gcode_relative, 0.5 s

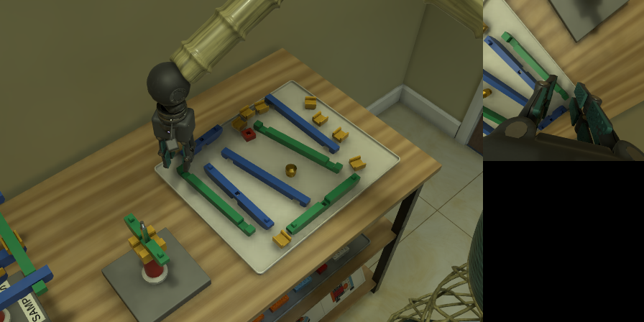R 835 -58 169, 1 0 -100, 100 10 1, 34. Base. Camera 420 650 1147, 22 -59 -78, -94 -34 0

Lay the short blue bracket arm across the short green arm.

G91 G1 X25.0 Y-92.2 Z-49.1 A0.0 B0.0 C-19.9 S34.4
